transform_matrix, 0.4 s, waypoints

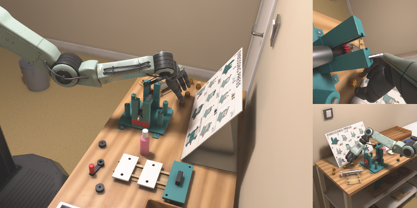R 764 329 67, 47 17 -87, -35 94 0, 40, tips 27 27 149, 28 85 150, 6 88 150, -16 86 144. Camera 938 -666 774, -22 76 -61, 95 31 5
matrix: -0.811 -0.348 0.470 0.764 -0.303 0.937 0.171 0.329 -0.501 -0.004 -0.866 0.067; gripper: 0.040; thumb: 0.027 0.027 0.149; index: 0.028 0.085 0.150; middle: 0.006 0.088 0.150; ring: -0.016 0.086 0.144

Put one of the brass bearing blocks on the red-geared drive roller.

matrix: -0.812 -0.345 0.471 0.765 -0.300 0.939 0.170 0.330 -0.501 -0.003 -0.865 0.061; gripper: 0.041; middle: 0.006 0.089 0.150; ring: -0.016 0.089 0.145
